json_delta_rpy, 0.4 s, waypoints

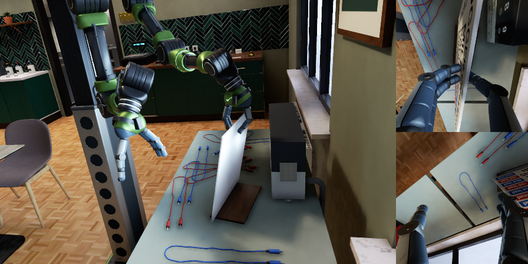R 317 -540 324, 15 -6 -99, 46 89 2, 126, tips 0 -75 146, 12 74 147, -12 74 147. L 557 -265 308, -10 3 -99, 97 -23 -10, 5, tips 0 12 145, 12 -10 147, -12 -10 147. Base. Camera 651 -1210 679, -22 91 -36, 97 19 -11

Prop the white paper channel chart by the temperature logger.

{"right": {"position": {"x": -0.1, "y": 0.0, "z": 0.0}}, "left": {"position": {"x": 0.1, "y": 0.0, "z": 0.1}, "grip": 0.00, "thumb": {"thumb_x": 0.0, "thumb_y": -19.4, "thumb_z": -10.0}, "index": {"index_x": 0.0, "index_y": 16.2, "index_z": -7.3}, "middle": {"middle_x": 0.0, "middle_y": 16.5, "middle_z": -7.5}}, "base": {"forward": -0.1, "left": -0.1, "turn_left": 0.0}}
